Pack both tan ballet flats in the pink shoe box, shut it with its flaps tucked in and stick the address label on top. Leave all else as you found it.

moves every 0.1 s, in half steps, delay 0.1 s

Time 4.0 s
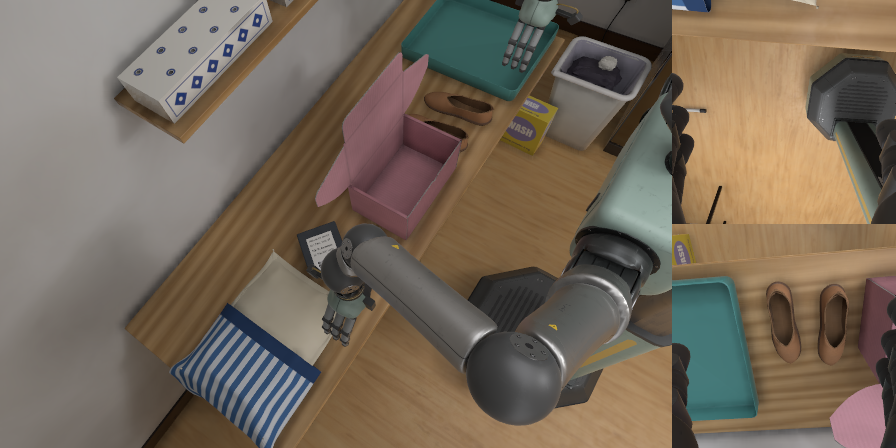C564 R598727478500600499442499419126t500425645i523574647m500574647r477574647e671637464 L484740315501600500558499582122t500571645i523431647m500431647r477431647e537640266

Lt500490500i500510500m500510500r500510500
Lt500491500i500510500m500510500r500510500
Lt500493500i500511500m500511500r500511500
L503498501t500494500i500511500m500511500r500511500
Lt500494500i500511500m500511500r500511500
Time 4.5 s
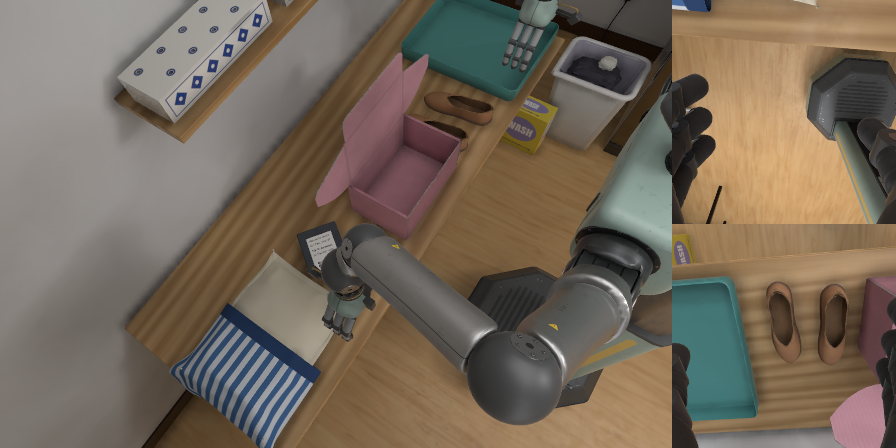C564 R598727478500600499442499419126t500425645i523574647m500574647r477574647e671637464 L484740315501600500558499582095t500559646i523447647m500447647r477447647e537640266

L502498499500498500500t500493500i500511500m500511500r500511500
L501498494503496501500t500492499i500511500m500511500r500511500
L498496489503492501500t500491499i500512500m500512500r500512500
L496494486506490501500t500491500i500512500m500512500r500512500
L496494486506486501500t500490500i500512500m500512500r500512500
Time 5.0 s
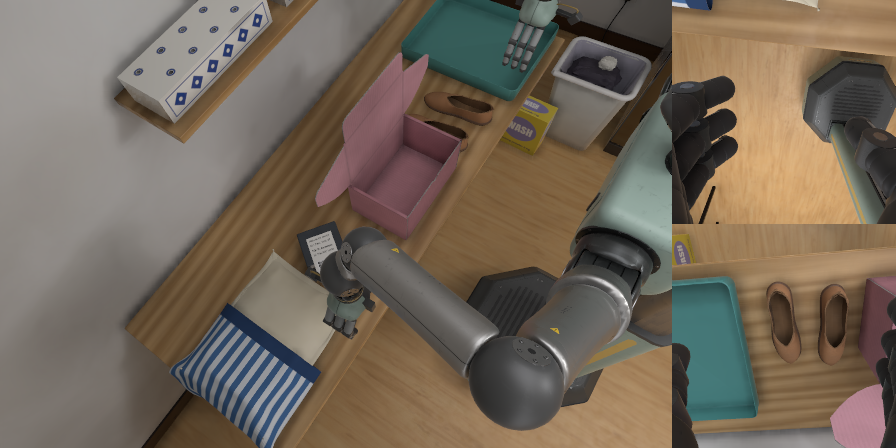C564 R598727478500600499442499419126t500425645i523574647m500574647r477574647e671637464 L483740313501600503553497584068t500549645i523463647m500463647r477463647e537641263

L495494482507482500500t500490500i500512500m500512500r500512500
L496496479510480501500t500490500i500511500m500511500r500511500
L495496477510478501500t500490500i500506500m500506500r500506500e512516468
L495498477512476500500t500489500i500504500m500504500r500504500e512516471
L495500477513474498500t500488500
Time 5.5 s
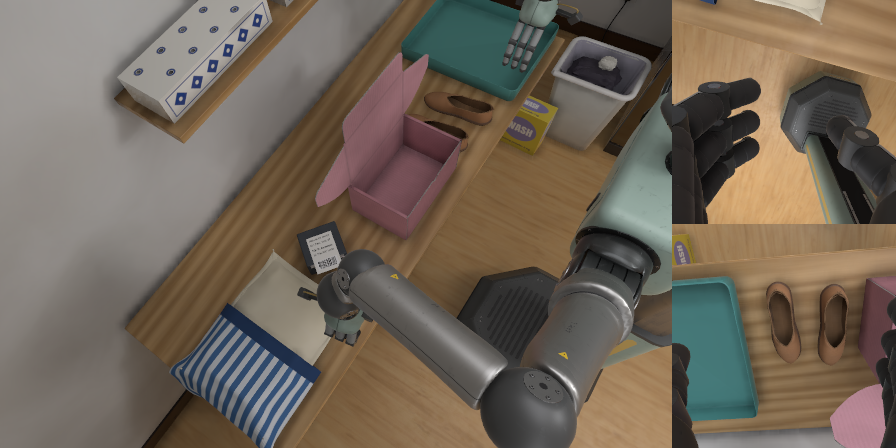C564 R598727478500600499442499419126t500425645i523574647m500574647r477574647e671637464 L481739308499599512536489593042t500536645i523476647m500476647r477476647e541646255

L495502477515472497500t500488500
L494504480517470496500t500494498i500504499m500504499r500504499
L496508483518470495500t500499500i500501500m500501500r500501500
L497512488519468492500t500497500
L497514492519468490500t500494498i500502499m500502499r500502499
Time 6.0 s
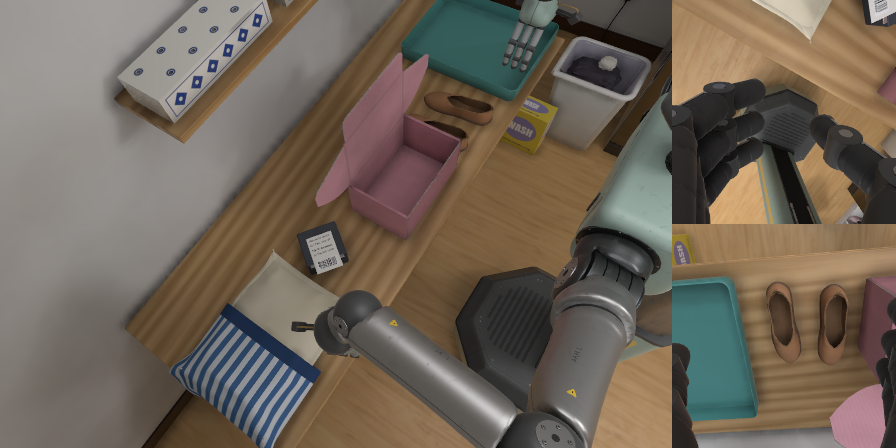C564 R598727478500600499442499419126t500425645i523574647m500574647r477574647e671637464 L480741304499596528507473596030t500527645i523479647m500479647r477479647e544657243

L497518499519468490500t500485496i500507498m500507498r500507498e502556467
L498520508521470489500t500499500i500499500m500499500r500499500e499562469
L498522516522472486500e494564476
L499522524522474483500e488566482
L501524535521474481500t500503501e486570485
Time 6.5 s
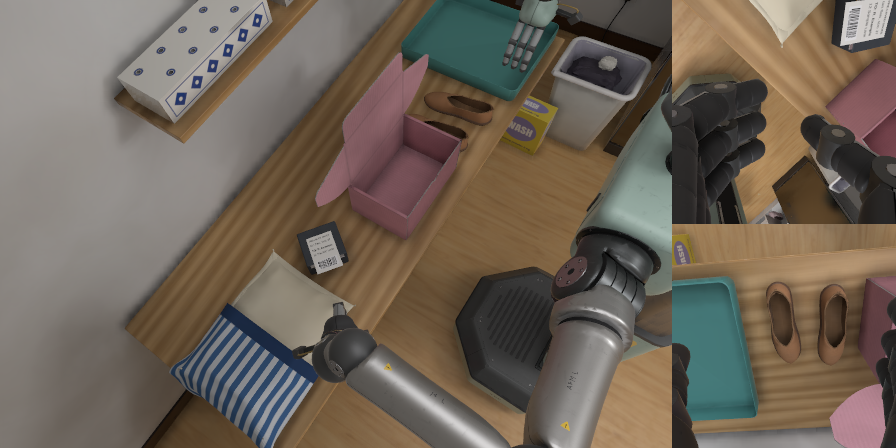C564 R598727478500600499442499419126t500425645i523574647m500574647r477574647e671637464 L478747307501589546476455586026t500522644i523479646m500479646r477479646e544673236

L501522545521476481500e479570497
L500520555520480480500e473568503
L502516565519482478500e467566512
L503514574518484476500e461566521
L503508582516486477500e458558527
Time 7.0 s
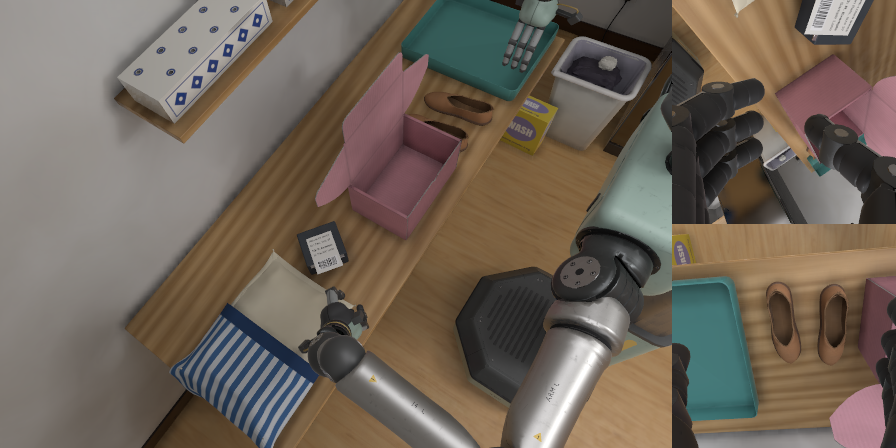C564 R598727478500600499442499419126t500425645i523574647m500574647r477574647e671637464 L478753324508578562451449570027t500523645i523478646m500478646r477478646e537691237

L507502587512490478500e455548534
L510496592510494479500e453540541
L514494594507496478500e451534549
L514494591503498479500e448524556
L519496588498500479500e448510560
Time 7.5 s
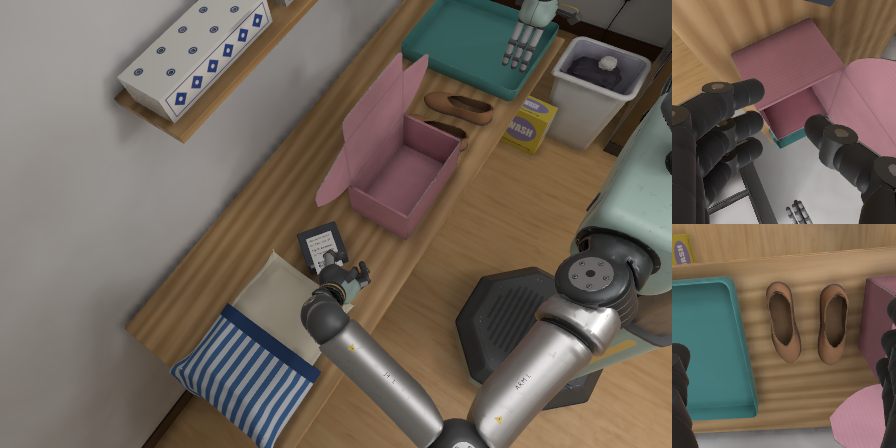C564 R598727478500600499442499419126t500425645i523574647m500574647r477574647e671637464 L480753349520570569437456563027t500523645i523478646m500478646r477478646e524701249

L524496585495502482500e452500562
L528496582492504484500e451494568
L525492575487504487500e456482572
L523488568485502491500e458470568
L519486562484502494500e463464567
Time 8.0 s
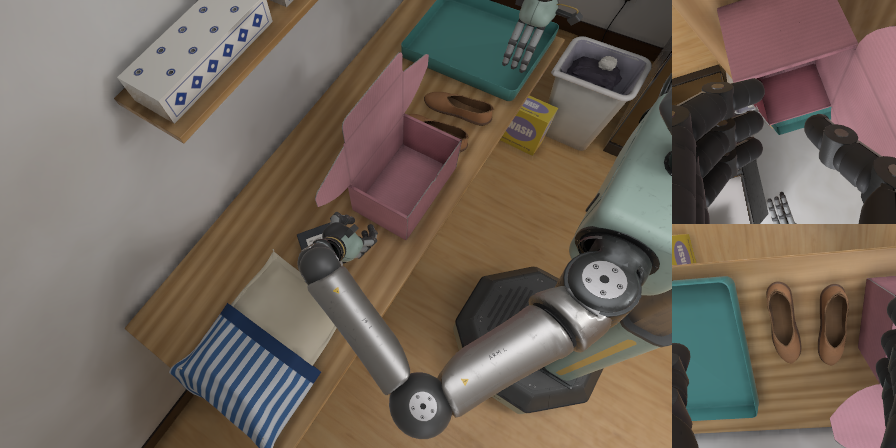C564 R598727478500600499442499419126t500425645i523574647m500574647r477574647e671638464 L486751371531573561433471569027t500523645i523478646m500478646r477478646e511698266

L515486552482500498500e472456566
L511484543480498499500e478450565
L506480534479498502500e483446561
L501478528479496504500e488446558
L497474521478494507500e494440557
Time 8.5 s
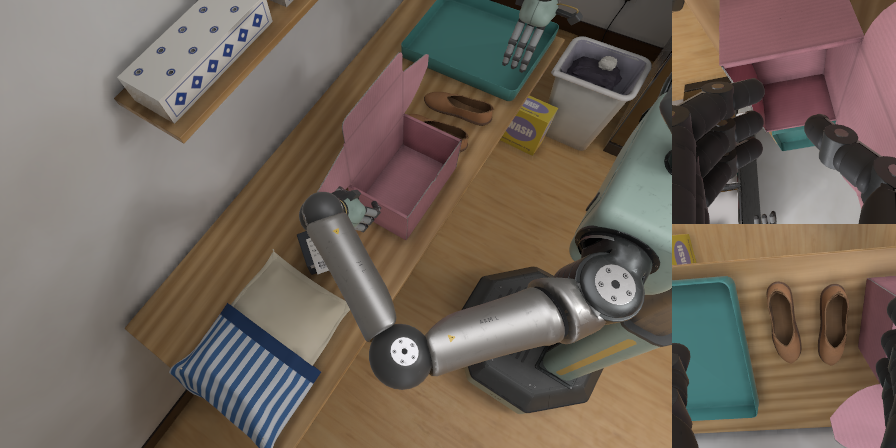C564 R598727478500600499442499419126t500425645i523574647m500574647r477574647e671637464 L488747382531583546432485572027t500523645i523478646m500478646r477478646e506684283

L491472515479492509500e499440553
L487472509481490510500e505440547
L486470504482490512500e509442542
L483468499483490514500e512442540
L481468496484488513500e514446536
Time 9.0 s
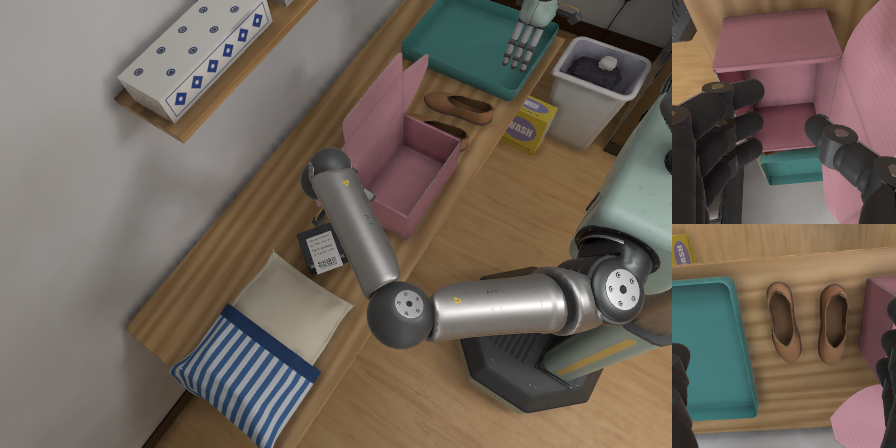C564 R598727478500600499442499419126t500425645i523574647m500574647r477574647e671637464 L484740384518593532427491568027t500523645i523478646m500478646r477478646e508668294

L480466494486488512500e516450532
L483468492486488512500e516456528
L483470492489488512500e516460525
L483472492490490511500e516466521
L486474490492492510500e515470519
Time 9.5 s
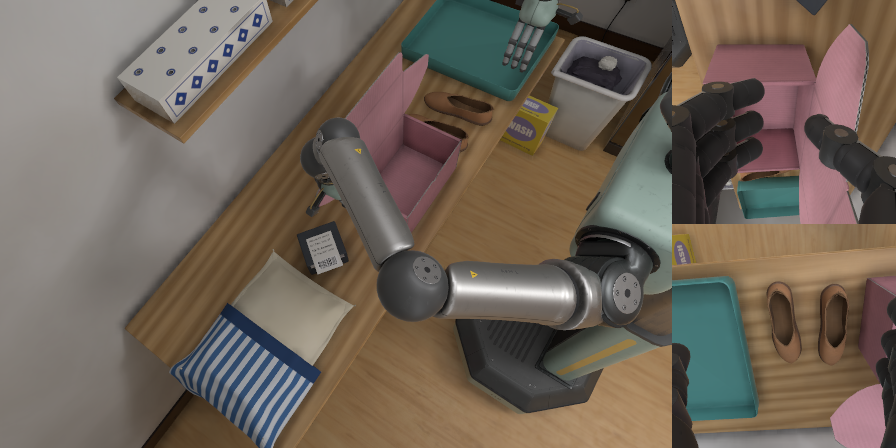C564 R598727478500600499442499419126t500425645i523574647m500574647r477574647e671637464 L477732382505597522421490560027t500523645i523478646m500478646r477478646e512656300

L489476490494492509500e513474516
L490482492496494505500e510482512
L493484493498496504500
L497490495498496504500
hold
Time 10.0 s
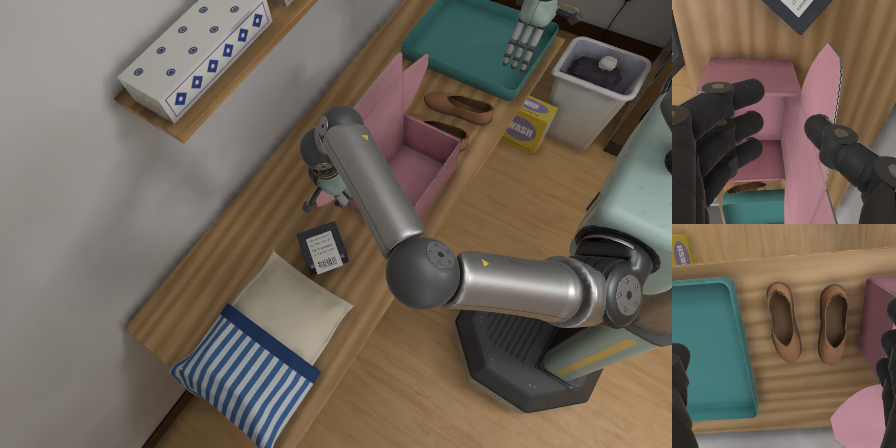C564 R598727478500600499442499419126t500425645i523574647m500574647r477574647e671637464 L474727380498598519418488556027t500523645i523478646m500478646r477478646e515651301

L501498497
hold
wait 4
L505496497
hold
hold
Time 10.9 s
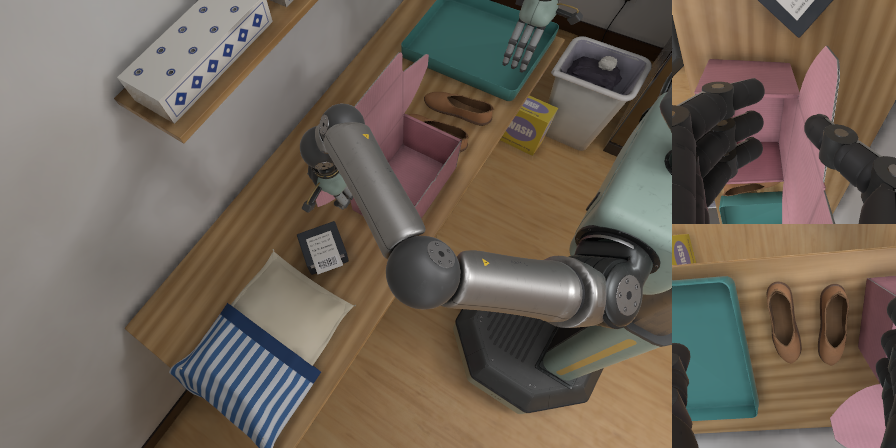C564 R598727478500600499442499419126t500425645i523574647m500574647r477574647e671637464 L475727380498598518418488556027t500523645i523478646m500478646r477478646e515651301

hold
R502496499t500503500i500497500m500497500r500497500
R502494499t500507500i500493500m500493500r500493500
Rt500510500i500490500m500490500r500490500
Rt500511500i500490500m500490500r500490500
Rt500509499i500490499m500490499r500490499
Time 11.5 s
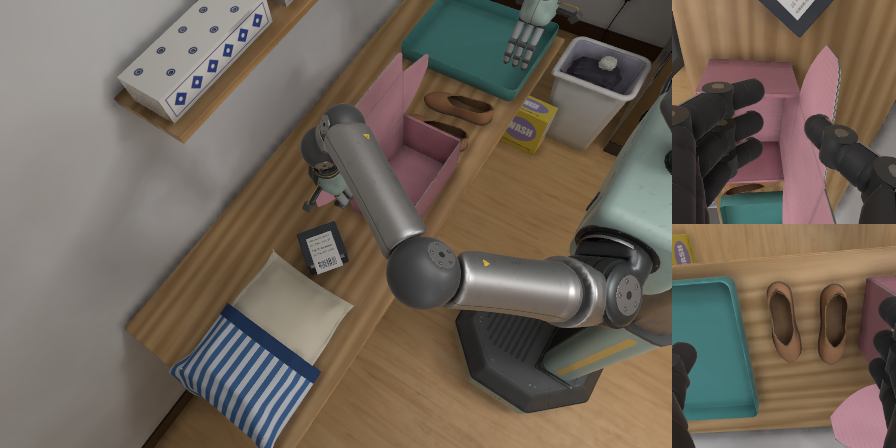C564 R598726478500600499442499419115t500433646i523565647m500565647r477565647e671637464 L475727380498598518418488556027t500523645i523478646m500478646r477478646e515651301

Rt500507500i500490500m500490500r500490500
Rt500506500i500489500m500489500r500489500
Rt500506500i500489500m500489500r500489500
R502496496t500507500i500489500m500489500r500489500
R504496495t500508499i500489500m500489500r500489500
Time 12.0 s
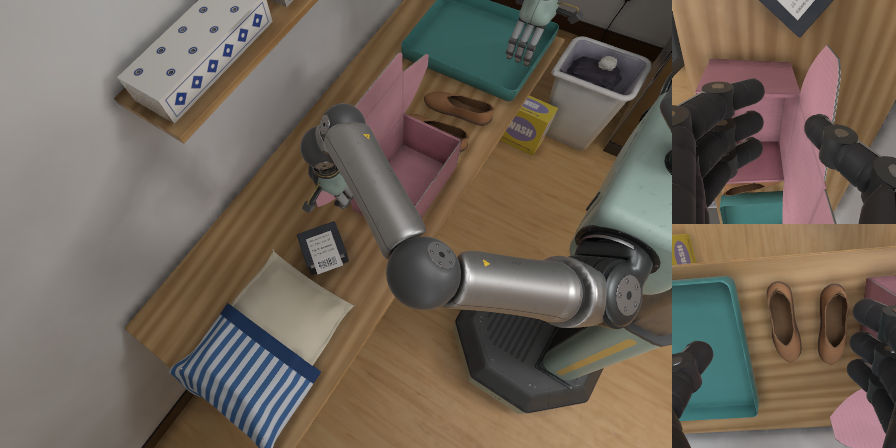C564 R598726478500600499442499419089t500443646i523549647m500549647r477549647e671637464 L475727380498598518418488556027t500523645i523478646m500478646r477478646e515651301

Rt500508499i500489500m500489500r500489500
Rt500509500i500488500m500488500r500488500
Rt500510500i500488500m500488500r500488500
Rt500510500i500488500m500488500r500488500
R502498499t500510500i500489500m500489500r500489500
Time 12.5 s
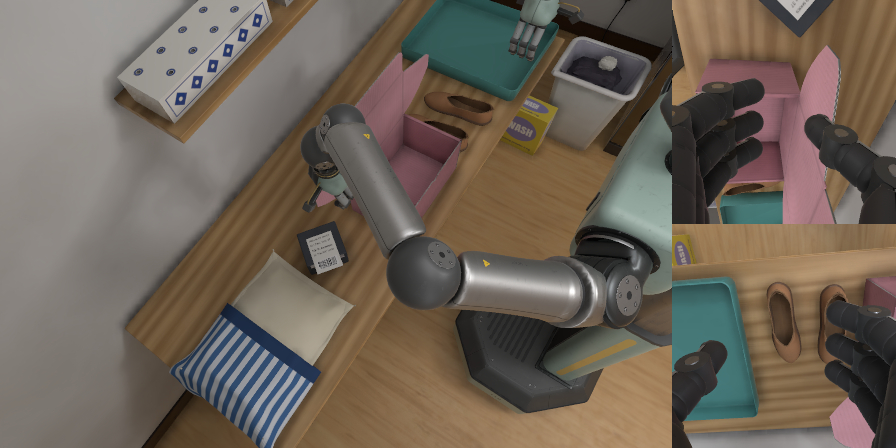C564 R598726478500600499442499419061t500454645i523533647m500533647r477533647e672637464 L475727380498598518418488556027t500523645i523478646m500478646r477478646e515651301

R504498502t500510500i500495500m500495500r500495500
R509498506501504502500t500511500i500495500m500495500r500495500
R513496513501506504500t500512500
R519496518499508506500i500499500m500499500r500499500
R523496523499510506500t500506498i500496499m500496499r500496499e522506500
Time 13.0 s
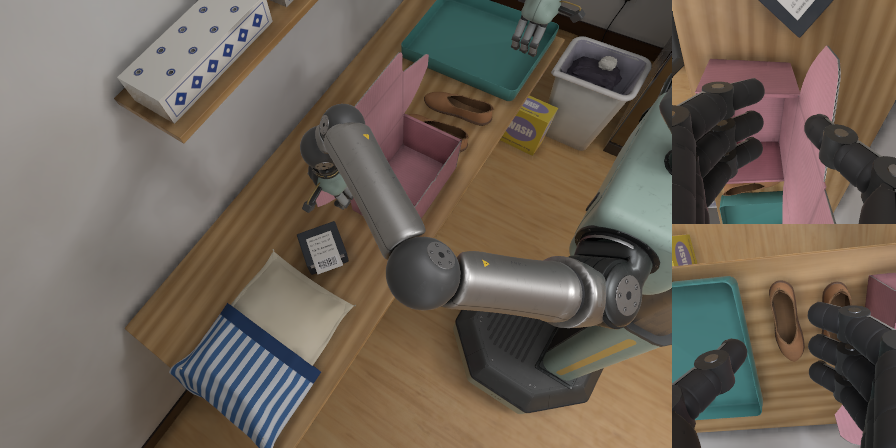C564 R600725481498600499439498421037t500468645i523523647m500523647r477523647e676639465 L475727380498598518418488556027t500523645i523478646m500478646r477478646e515651301

R528498527500514507500t500501500i500499500m500499500r500499500e527506497
R532500531500514507500t500503500e533514500
R536504534498516508500t500506499i500498499m500498499r500498499e537520502
R540506536497518509500t500515496i500493498m500493498r500493498e543524503
R541510537498518511500t500501500i500501500m500501500r500501500e545530504
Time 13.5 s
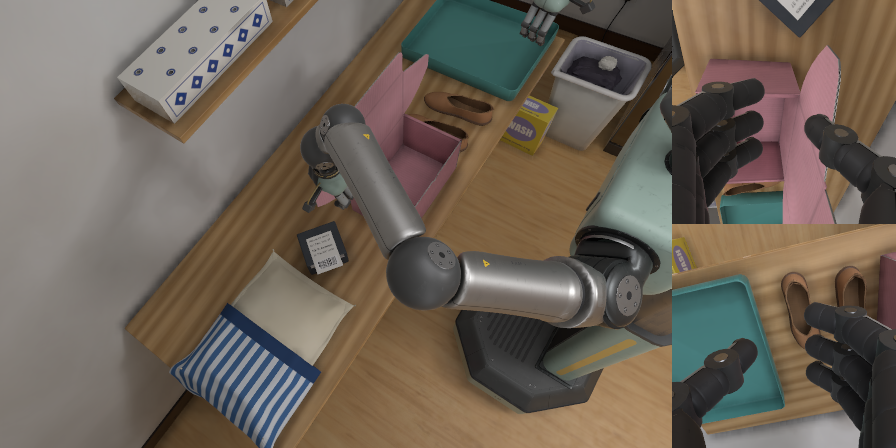C564 R608726489490600498429492430029t500475644i523521646m500521646r477521646e687643464 L475727380498598518418488556027t500523645i523478646m500478646r477478646e515651301

R543518536496520512500t500498501e548536504
R544524531493520512500t500495502e548542504
R542530528492518513500e548550507
R537538524492518513500e544556509
R534548519489518512500
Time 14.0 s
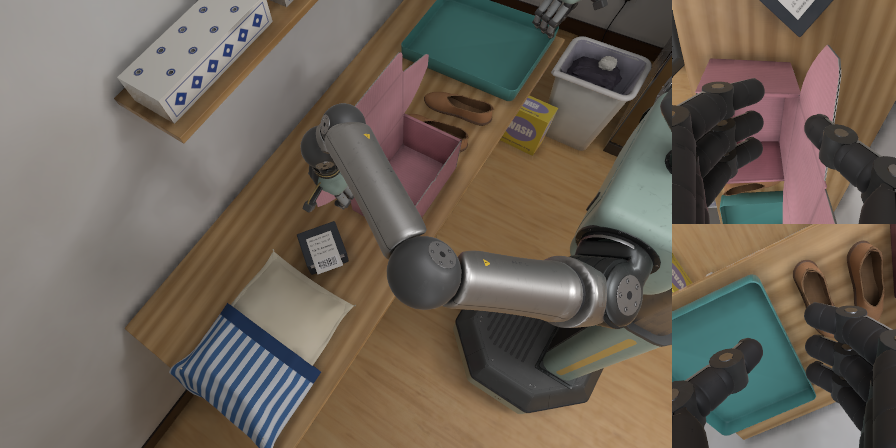C564 R619733499478597495420479444029t500476645i523522646m500522646r477522646e702657466 L475727380498598518418488556027t500523645i523478646m500478646r477478646e515651301

R527556511488514510500
R515560505488512510500e527572516
R503566498486510512500e520582520
R492570488486506512500e510578519
R482572480487502509500e498576523
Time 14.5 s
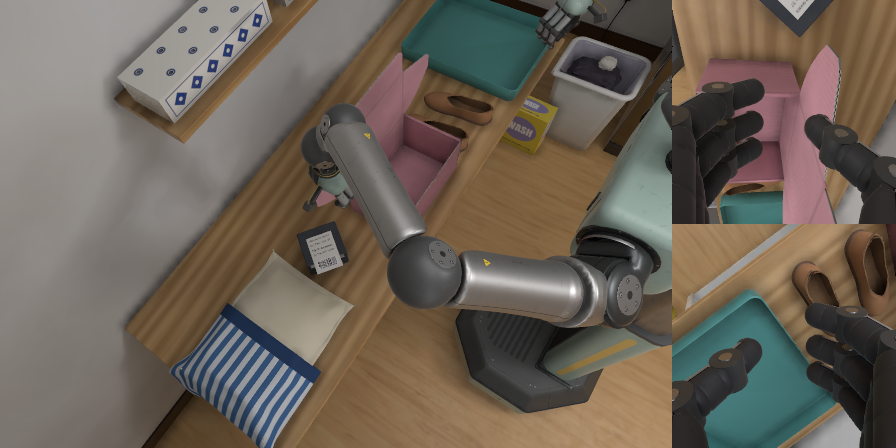C564 R622750502466593485417463458029t500476645i523523646m500523646r477523646e709676469 L475727380498598518418488556027t500523645i523478646m500478646r477478646e515651301

R471572474486500507500e487582528
R460572469487498506500e478580529
R449570462489492505500e464578533
R442562459491490504500
R436558453491486501500
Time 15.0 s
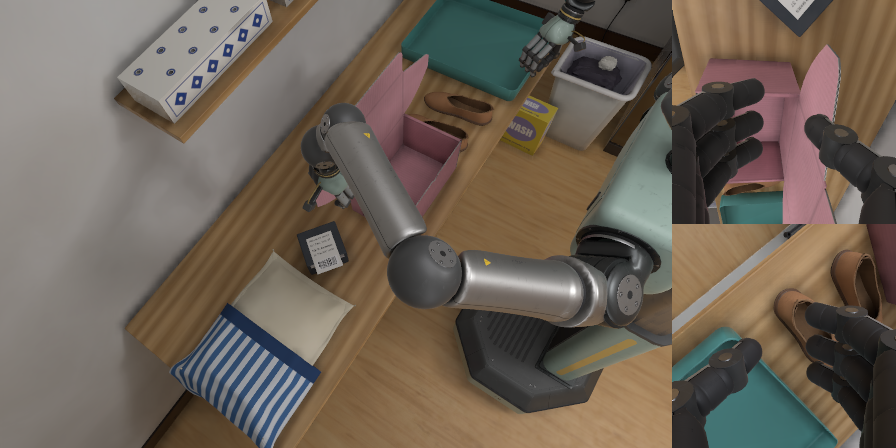C564 R612770494461588473421453461029t500476645i523523646m500523646r477523646e702696477 L475727380498598518418488556027t500523645i523478646m500478646r477478646e515651301

R438550452494484499500e440554532
R438544452497482499500e436534530
R437536455501480497500e429522527
R441534457504480495500e422516530
R448528465507480493500e424508523
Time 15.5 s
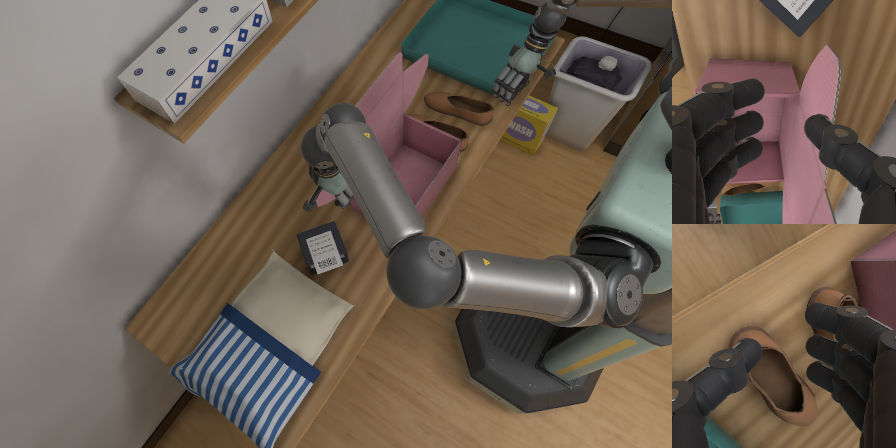C564 R594783481468587463428452450029t500476645i523523646m500523646r477523646e684706485 L475726380498598518418488556027t500523645i523478646m500478646r477478646e515651301

R454522470509480492500e422496523
R459518477513478491500e421486518
R465510487516480492500e428482514
R471508493518480491500e427476512
R477504501518482491500e432472509
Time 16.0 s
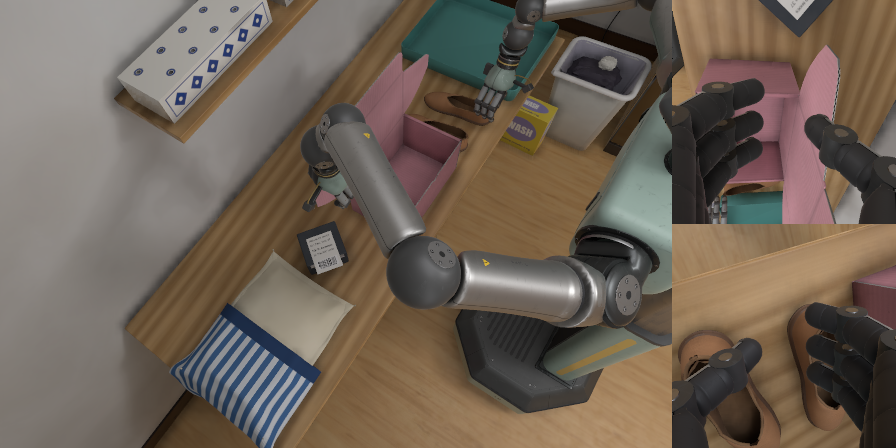C564 R583789476482593468436464432029t500476645i523523646m500523646r477523646e665702489 L475727380498598518418488556027t500523645i523478646m500478646r477478646e515651301

R481500510519484490500e436464501
R487496516521486491500e441462501
R489492519521488491500e448464498 Le500498507
R491490523519488492500e452464496
R496488527519490492500e458468494
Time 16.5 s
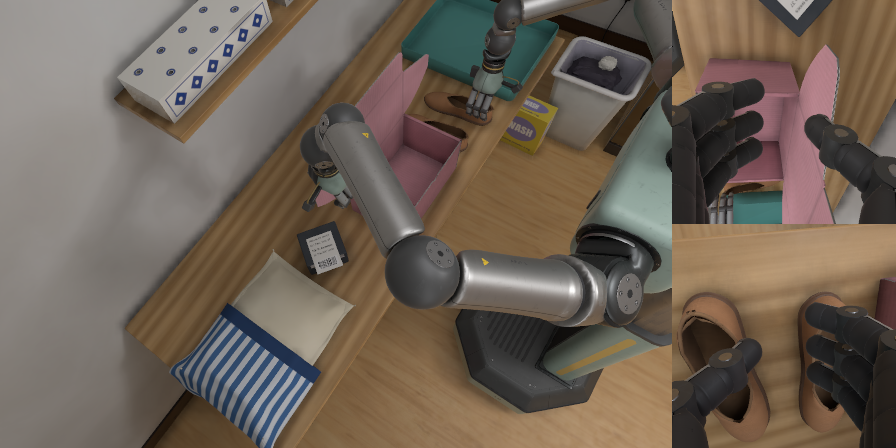C564 R578789480494599484444484419029t500476645i523523646m500523646r477523646e651692489 L475727380498598518418488556027t500523645i523478646m500478646r477478646e515651301

R496484527517492493500e462466494
R499486524517494493500e467470493
R498486523516494495500e471472493
R498488518511496495500e477478494
R500490514508498497500e482486495
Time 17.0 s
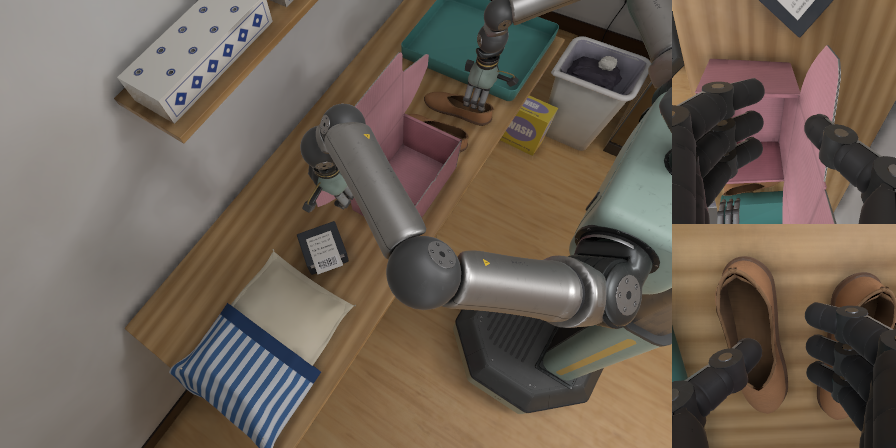C564 R577786488500600499450500414029t500476645i523523646m500523646r477523646e644684487 L475727380498598518418488556027t500523645i523478646m500478646r477478646e515651301

R502492511506498498500e488488496
R503494505e489496498
hold
hold
hold
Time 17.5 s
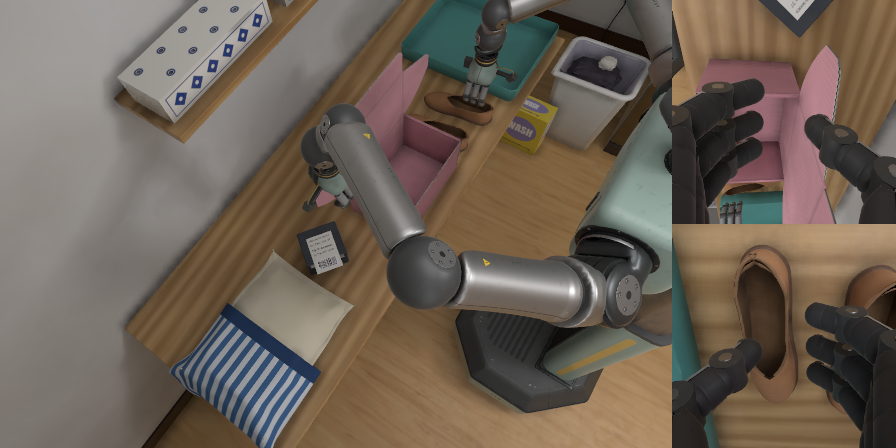C564 R577785490502600503451503413029t500476645i523523646m500523646r477523646e643682487 L475727380498598518418488556027t500523645i523478646m500478646r477478646e515650301

R497500499 L500500500
R491506504 L488508508
R481516510 L475518516
R466528517 L460532526
R459534522502500499500 L451540532
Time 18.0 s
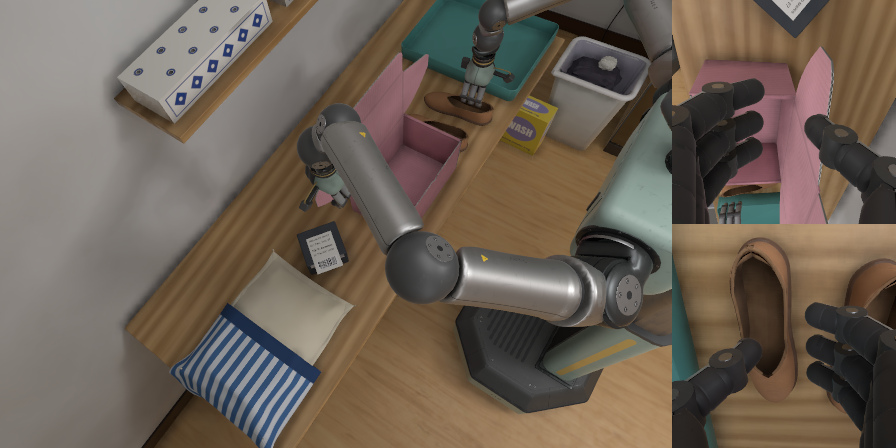C564 R574787492502600503450503413029t500476645i523523646m500523646r477523646e638685486 L471729383498598518418488556027t500523645i523478646m500478646r477478646e514653307

R469532515 L459536529
R486526507 L473522520
R498514501 L490508507
hold
hold
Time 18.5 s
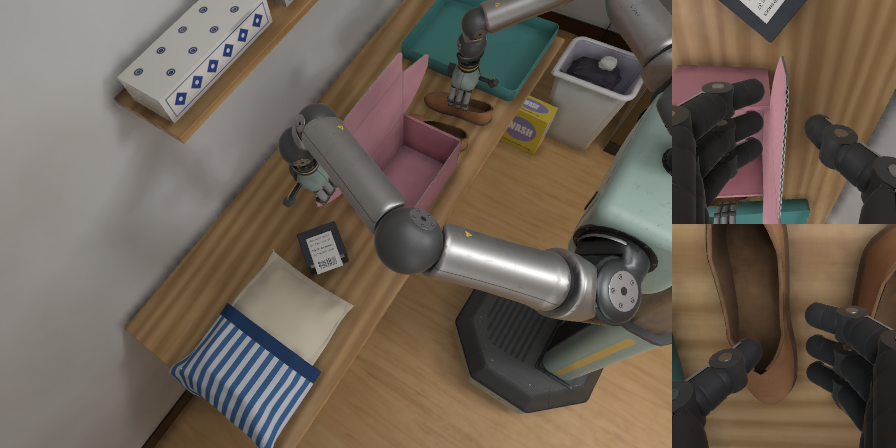C564 R568795495502600503451504413029t500476645i523523646m500523646r477523646e632688485 L462737389498598518418488556027t500523645i523478646m500478646r477478646e512657315

L502500499500500500500
hold
hold
R503520501500502500500
R503540501500504500500
